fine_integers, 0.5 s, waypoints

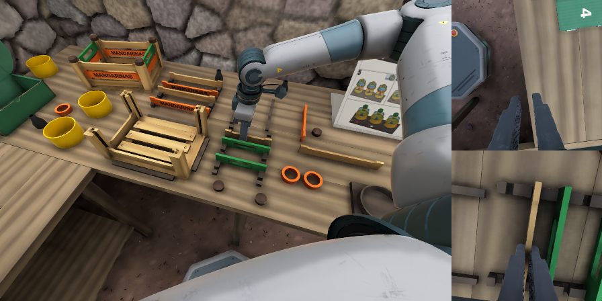R 520 -223 32, 0 0 -100, -82 57 0, 7. L 381 436 218, 0 0 -100, 57 82 0, 18. Base. Head -18 54. Camera 123 -22 558, 55 -19 -81, -32 -95 0
51990,-22265,3183,-14584,27793,15,680,38119,43559,21846,-9309,-29991,-17,1806,0,0,0,-3228,9484

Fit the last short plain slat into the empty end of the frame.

51990,-22265,5683,-14590,27829,-87,0,38143,43550,21838,-9320,-30015,-28,1806,-8,0,1,-3178,9400
